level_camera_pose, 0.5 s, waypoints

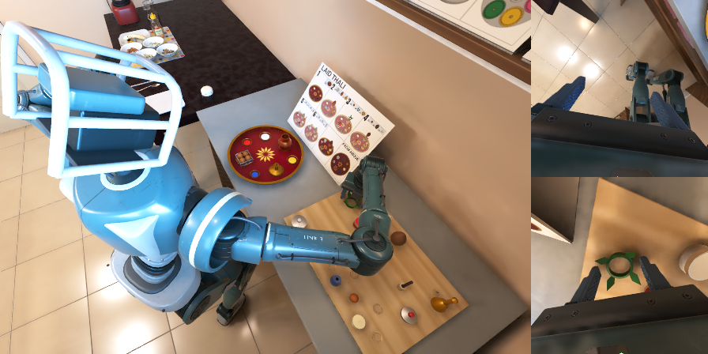R 313 817 455, -1 100 1, 86 1 -52, 67. L -464 610 668, 0 100 0, 85 0 -53, 110. Base. Camera 848, -1 82 57, 100 1 0
R578704364499600501586501448067 L384653417500600500585500447110 B500500500

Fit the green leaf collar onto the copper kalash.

R578706364499600501586501449040 B499500500
